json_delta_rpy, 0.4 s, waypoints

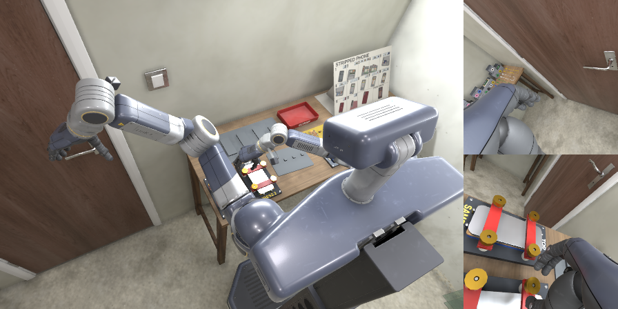R 455 10 937, -1 0 -100, 37 93 0, 38, tips 15 20 124, 24 73 125, 7 74 125, -10 40 66, -21 39 59. L 423 528 1367, 0 0 -100, -59 -80 0, 96, tips 15 12 123, 21 -106 124, 4 -106 125, -13 -107 122, -28 -104 102. Base. Camera -95 392 1919, 53 -29 -80, -44 -90 4

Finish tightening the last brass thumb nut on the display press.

{"right": {"position": {"x": 6.2, "y": 0.6, "z": -24.7}, "rotation": {"roll": 0.5, "pitch": -0.4, "yaw": 8.1}, "thumb": {"thumb_x": -0.3, "thumb_y": 0.3, "thumb_z": -0.1}, "index": {"index_x": 0.1, "index_y": 0.3, "index_z": -0.6}, "middle": {"middle_x": 0.0, "middle_y": -0.1, "middle_z": 0.0}, "ring": {"ring_x": -0.1, "ring_y": -0.4, "ring_z": 0.3}, "little": {"little_x": -0.4, "little_y": -0.1, "little_z": -0.5}}, "left": {"position": {"x": 0.0, "y": 0.1, "z": -0.1}}}
